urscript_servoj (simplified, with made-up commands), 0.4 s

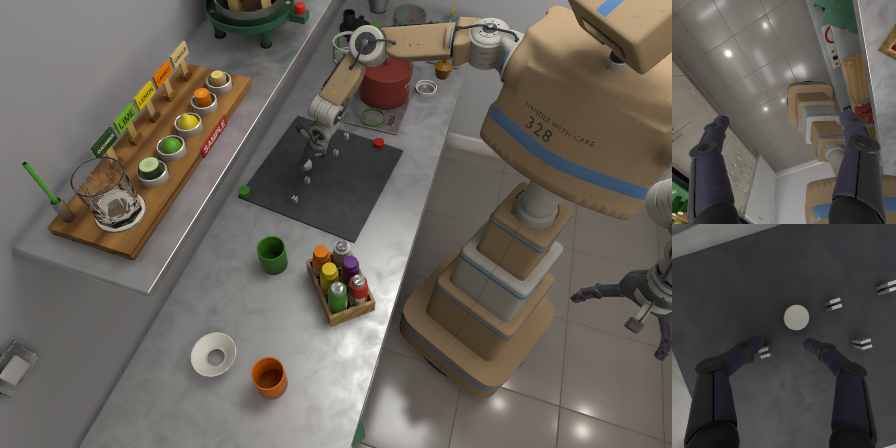R joints 77 63 -123 69 -50 -12 -77, 313 -646 69, -1 -36 -93, -100 2 0, 47, tips 0 -32 146, 0 31 146. L joints 139 8 -145 61 -82 62 -147, 454 279 488, 0 0 -100, 0 -100 0, 126, tips 0 75 146, 0 -74 147. Torso joints 649. Base. Camera 1007 155 1260, -40 -39 -83, -69 73 -1
right: servoj([1.3459, 1.0983, -2.1480, 1.2084, -0.8802, -0.2057, -1.3420])
right: rq_move(160)
right: set_thumb([0.000, -0.032, 0.146])
right: set_index([0.000, 0.031, 0.146])
left: servoj([2.4188, 0.1340, -2.5273, 1.0624, -1.4352, 1.0828, -2.5725])
left: rq_move(0)
left: set_thumb([0.000, 0.075, 0.146])
left: set_index([0.000, -0.074, 0.147])
set_torso([0.649])
set_base([0.000, 0.000, 0.0000])

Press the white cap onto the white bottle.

right: servoj([1.2715, 1.1179, -2.1563, 1.0687, -0.7874, -0.0967, -1.4151])
left: servoj([2.4179, 0.1342, -2.5294, 1.0612, -1.4342, 1.0833, -2.5739])
set_base([0.000, 0.000, -0.0001])
